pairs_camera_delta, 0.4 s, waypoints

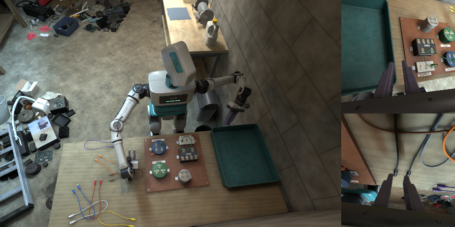R -292 319 1376, -6 -19 98, -100 -1 -6, 26. L 407 72 1314, -34 84 43, -88 -13 -45, 20. Base. Camera 1411, 6 -51 -86

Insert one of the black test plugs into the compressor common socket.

R: position x=+5 y=-12 z=+47 rotation rx=-0.1 ry=+0.4 rz=+0.8 | L: position x=+0 y=+0 z=+0 rotation rx=+0.2 ry=+0.0 rz=+0.0
